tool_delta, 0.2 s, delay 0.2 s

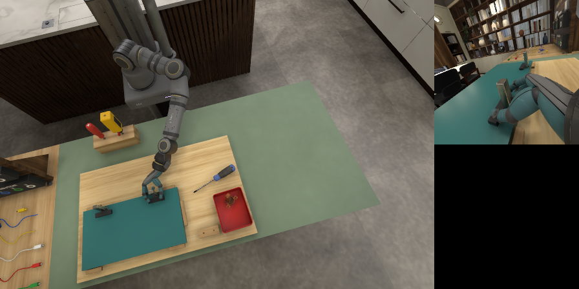R -325 862 174, 21 50 -84, -96 -4 -26, 24, tips 17 14 104, 15 64 105, 5 36 62. Base. Camera 1774, -7 90 42, 100 8 0

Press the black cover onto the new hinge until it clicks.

R506500495500499500501t485500499i496500500m500500501 B500500500
